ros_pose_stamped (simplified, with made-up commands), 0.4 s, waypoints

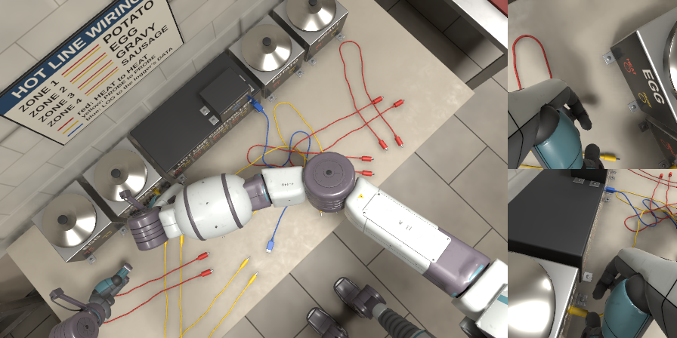R 835 117 69, 38 26 -89, -17 -92 -34, 12, tips 24 36 133, 26 81 135, 9 54 91. L 763 322 84, 8 -89 -45, -12 -46 88, 14, tips 24 -34 133, 26 -83 135, 8 -54 93. Base. Camera 539 7 1260, 13 -12 -98, -73 -68 -2
right_pose: {position: {x: 0.8347, y: 0.1170, z: 0.0692}, orientation: {x: -0.965, y: 0.116, z: -0.176, w: 0.157}}
right_gripper: {position: 0.0117}
right_thumb: {thumb_x: 0.0238, thumb_y: 0.0358, thumb_z: 0.1334}
right_index: {index_x: 0.0258, index_y: 0.0814, index_z: 0.1352}
right_middle: {middle_x: 0.0085, middle_y: 0.0545, middle_z: 0.0908}
left_pose: {position: {x: 0.7626, y: 0.3220, z: 0.0844}, orientation: {x: 0.851, y: -0.032, z: 0.068, w: 0.520}}
left_gripper: {position: 0.0137}
left_thumb: {thumb_x: 0.0241, thumb_y: -0.0344, thumb_z: 0.1330}
left_index: {index_x: 0.0258, index_y: -0.0826, index_z: 0.1350}
left_middle: {middle_x: 0.0084, middle_y: -0.0544, middle_z: 0.0928}
base: {forward: 0.0000, left: 0.0000, turn_left: 0.000}

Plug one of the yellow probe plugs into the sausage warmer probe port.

right_pose: {position: {x: 0.8341, y: 0.1191, z: 0.0623}, orientation: {x: -0.964, y: 0.118, z: -0.178, w: 0.156}}
right_gripper: {position: 0.0113}
right_thumb: {thumb_x: 0.0239, thumb_y: 0.0359, thumb_z: 0.1334}
right_index: {index_x: 0.0258, index_y: 0.0805, index_z: 0.1351}
right_middle: {middle_x: 0.0085, middle_y: 0.0545, middle_z: 0.0928}
left_pose: {position: {x: 0.7627, y: 0.3221, z: 0.0844}, orientation: {x: 0.851, y: -0.032, z: 0.068, w: 0.520}}
left_gripper: {position: 0.0136}
left_thumb: {thumb_x: 0.0239, thumb_y: -0.0341, thumb_z: 0.1331}
left_index: {index_x: 0.0252, index_y: -0.0822, index_z: 0.1351}
base: {forward: 0.0002, left: 0.0000, turn_left: 0.000}
